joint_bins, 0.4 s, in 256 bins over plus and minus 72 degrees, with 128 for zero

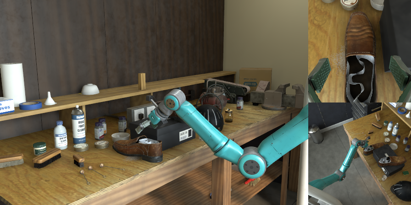R joints 20 41 93 -18 -89 -162, 1025 -333 135, 53 -52 -67, -70 -72 0, 96. Camera 1028 1082 534, -3 -98 -19, -100 4 -2

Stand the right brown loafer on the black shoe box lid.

130 132 114 131 130 131 247
